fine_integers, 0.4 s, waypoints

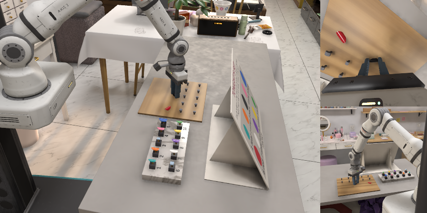R 587 231 21, 0 0 -100, -51 86 0, 26. Base. Camera 606 -848 699, -6 82 -57, 100 9 1
58745,23057,2101,-8277,30288,-10,2595,0,0,0

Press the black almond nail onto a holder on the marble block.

58690,22837,4021,-8208,30321,33,1659,-47,0,0
